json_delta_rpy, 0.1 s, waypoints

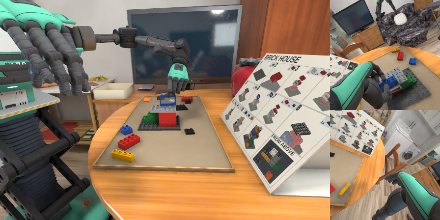R 498 -117 240, 0 0 -100, 100 -1 0, 96, tips 15 -12 123, 21 106 124, 4 107 126, -13 107 122, -28 104 102. L 527 277 112, -18 -15 -97, -38 92 -7, 4, tips 20 -32 107, 18 -58 109, 6 -46 63, -10 -43 56, -22 -41 51. Base. Camera 778 -289 287, -40 85 -34, 91 42 -3

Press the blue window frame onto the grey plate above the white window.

{"right": {"position": {"x": -0.6, "y": -0.5, "z": -0.3}, "rotation": {"roll": -0.1, "pitch": 0.1, "yaw": 0.1}, "thumb": {"thumb_x": -0.1, "thumb_y": 0.1, "thumb_z": 0.0}, "middle": {"middle_x": 0.0, "middle_y": -0.2, "middle_z": 0.0}, "ring": {"ring_x": 0.0, "ring_y": -0.1, "ring_z": 0.0}}, "left": {"position": {"x": 0.0, "y": -2.1, "z": 0.9}, "grip": 0.00, "thumb": {"thumb_x": -0.2, "thumb_y": -16.2, "thumb_z": -10.0}, "index": {"index_x": 3.9, "index_y": 17.3, "index_z": -10.9}, "middle": {"middle_x": 0.0, "middle_y": 0.8, "middle_z": 0.7}, "ring": {"ring_x": -0.3, "ring_y": 0.5, "ring_z": 0.1}, "little": {"little_x": 0.4, "little_y": 0.0, "little_z": 0.0}}, "base": {"forward": -0.1, "left": 0.4, "turn_left": 0.0}}
